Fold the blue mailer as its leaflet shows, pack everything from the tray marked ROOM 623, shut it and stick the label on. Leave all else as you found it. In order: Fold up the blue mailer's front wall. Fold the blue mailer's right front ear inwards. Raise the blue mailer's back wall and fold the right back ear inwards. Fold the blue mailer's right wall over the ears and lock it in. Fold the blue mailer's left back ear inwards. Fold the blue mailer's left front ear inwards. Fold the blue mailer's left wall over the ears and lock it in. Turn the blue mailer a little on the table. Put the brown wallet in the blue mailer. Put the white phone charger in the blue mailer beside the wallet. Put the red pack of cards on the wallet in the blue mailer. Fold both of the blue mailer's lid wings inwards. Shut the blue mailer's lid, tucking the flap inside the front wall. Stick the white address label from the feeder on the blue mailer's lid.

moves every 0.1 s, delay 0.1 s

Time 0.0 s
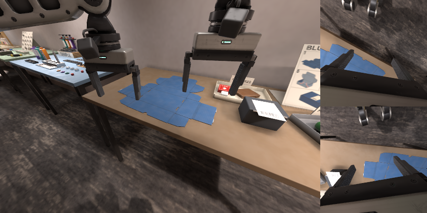C536 R532536315500600500401500516110e591492274 L469544322500600500401500516110e405502293 E509536

hold
R500498500 L500498500
R500494500e500494500 L500494500e500494500
R500488500e500488500 L500488500e500488500
R500483500e500483500 L500483500e500483500
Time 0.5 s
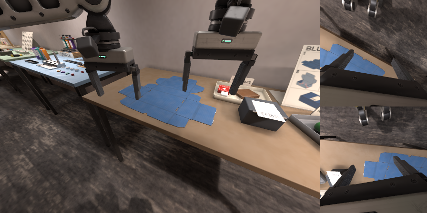C536 R532535315500600500401500516110e591492274 L469543322500600500401500516110e405501293 E509536

R500479500e500480500 L500479500e500480500
R500475500e499478500 L500475500e501477500
R500475500e499478500 L500476500e501478500
R500478500e500479500 L500479500e500479500
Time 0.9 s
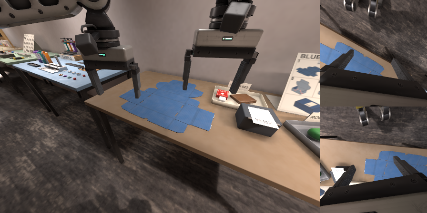C536 R533534315500600500401500516110e590493274 L469542322500600500401500516110e405502293 E509536

R500481500e500479500 L500480500e500480500
R500481500e500480500 L500480500e500480500
R500479500e500480500 L500480500e500480500
R500479500e500479500 L500480500e500479500
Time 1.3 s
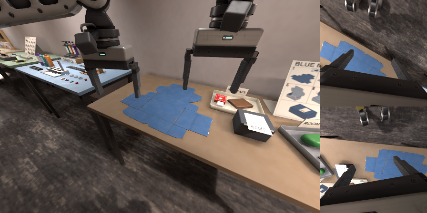C536 R533534315500600500401500516110e590491274 L469542322500600500401500516110e405501293 E509536

R500479500e500479500 L500479500e500479500
R500480500e500479500 L500479500e500479500
R500480500e500479500 L500480500e500480500
R500481500e500480500 L500481500e500480500
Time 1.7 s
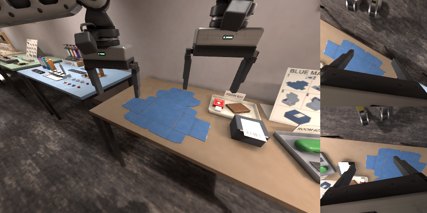C536 R533534315500600500401500516110e590491274 L469542322500600500401500516110e405501293 E509536

R500480500e500480500 L500481500e500480500
R500480500e500480500 L500480500e500480500
R500481500e500480500 L500480500e500480500
R500481500e500480500 L500481500e500480500
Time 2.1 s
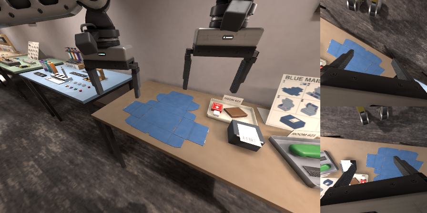C536 R533534315500600500401500516110e590491274 L469542322500600500401500516110e405501293 E509536

R500482500e501481501 L500483500e500481500
R500487500e502483501 L500487500e499483501
R500493500e501490501 L500493500e499490501
hold
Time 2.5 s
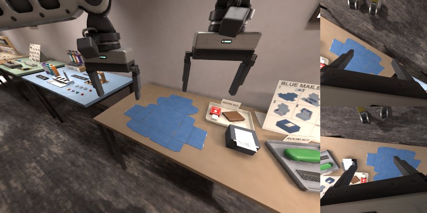C536 R532536315500600500401500516110e591492274 L469544322500600500401500516110e405502293 E509536

hold
hold
hold
hold
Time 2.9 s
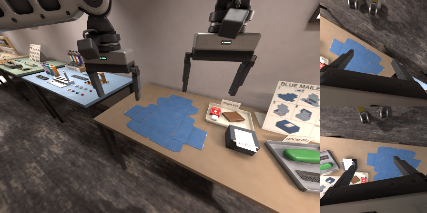C536 R533536315500600500401500516110e591492274 L469544322500600500401500516110e405502293 E509536

R499500500
R497500499500501501500
R494501498499503504500
R490503497498505507500e502502500
R485504496496507510500e503502499
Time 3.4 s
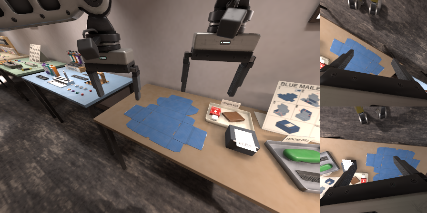C536 R531536315496600499402496519110e591493274 L469544322500600500401500516110e405502293 E509536

R480503495495510513500e504503500
R475502494493513515500e505504500
R471500493491516518500e505505500
R468497492489518520500e507506500
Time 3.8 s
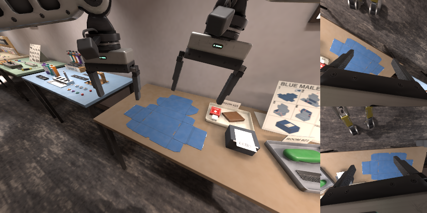C536 R521537312475597492409479536110e593494274 L469544322500600500401500516110e405502293 E509536

R467492493486521522500e508507500
R465488495482524523500e508507499
R465483498478527524500e508508499
R466477502475529525500e510509499
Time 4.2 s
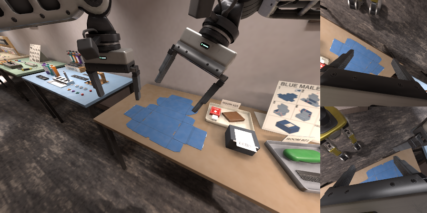C536 R506533309441579486437466570110e596497274 L469544322500600500401500516110e405502293 E509536

R470472507470531526500e511510499
R476469514466533527500e511510498
R483469523462534527500e511511498
R491470531457535527500e511512498
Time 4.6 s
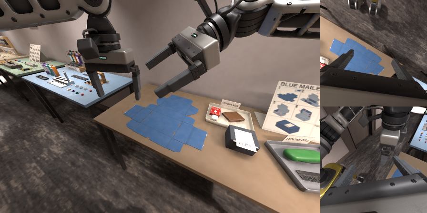C536 R493521314410544493490494599110e600501274 L469544322500600500401500516110e405502293 E509536

R500474539453535527500e511512498
R511482546451535528500e511512497
R521492550450535528500
R530504551448535528500
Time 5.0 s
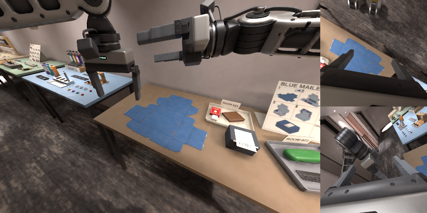C536 R495512332404510526526566571110e605506272 L469544322500600500401500516110e405502293 E509536

R537518549447535529500
R543531545447535529500
R548544537448535527500
R550555525449536526500
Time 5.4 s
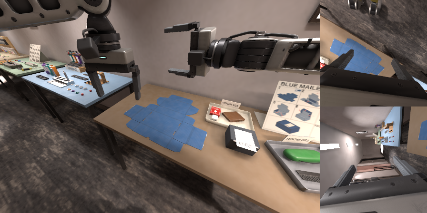C536 R512521353426512566504599487110e609511271 L469544322500600500401500516110e405502293 E509536

R550562513451537524500e509511495
R549567500453536521500e507508495
R546567487456536518500e507508495
R542566475458536515500e507508495
